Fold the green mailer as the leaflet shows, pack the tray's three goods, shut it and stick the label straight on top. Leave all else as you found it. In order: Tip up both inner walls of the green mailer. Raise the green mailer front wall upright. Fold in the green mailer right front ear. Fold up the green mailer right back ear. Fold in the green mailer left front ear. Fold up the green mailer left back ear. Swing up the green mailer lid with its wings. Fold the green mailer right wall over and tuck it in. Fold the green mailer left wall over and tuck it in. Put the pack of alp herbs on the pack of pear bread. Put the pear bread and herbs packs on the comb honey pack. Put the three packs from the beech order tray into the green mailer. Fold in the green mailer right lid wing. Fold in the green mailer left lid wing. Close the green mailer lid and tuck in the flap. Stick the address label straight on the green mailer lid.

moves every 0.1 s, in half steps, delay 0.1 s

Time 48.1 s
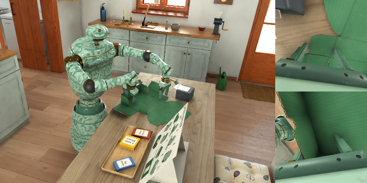C528 R493719628489596525577524441077e432673587 L560718646495600494439493421080e530662713

hold
L503514499
L503522499
L502518496
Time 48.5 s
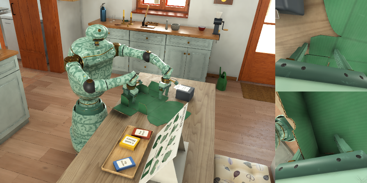C528 R493719628489596525577524441077e432673587 L560720646495600494439493421080e530663713

L500514494
L496512490
L493510484498500504500
L493508484
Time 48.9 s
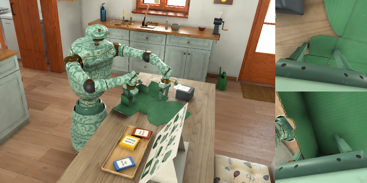C528 R493719628489596525577524441077e432673587 L560720646497600495440494420082e529663712

L496502488
L497494492
L497484490
L496476488
